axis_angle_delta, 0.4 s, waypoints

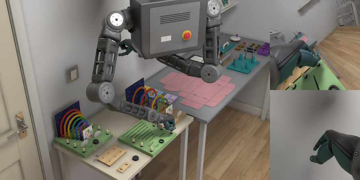R 377 131 403, 51 60 -61, 62 24 75, 11, tips 15 29 124, 15 65 126, 6 44 74, -10 40 66. L -17 -28 54, 7 -24 -97, -28 93 -25, 0, tips 35 -65 102, 21 -42 64, 5 -40 64, -10 -37 59. Base. Camera -1454 685 1244, 82 -29 -50, -35 -94 -3

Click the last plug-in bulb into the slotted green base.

right position: 0.0 0.0 0.0; gripper: 1.1; thumb: 0.0 0.0 0.0; index: 0.0 0.0 0.0; middle: 0.0 0.0 0.0; ring: 0.0 0.0 -0.1
left position: -1.5 -0.9 -3.8; thumb: 0.0 0.0 0.0; index: 0.0 0.0 0.0; middle: 0.0 0.0 0.0; ring: 0.1 0.0 0.0
base: 0.0 0.0 0.0
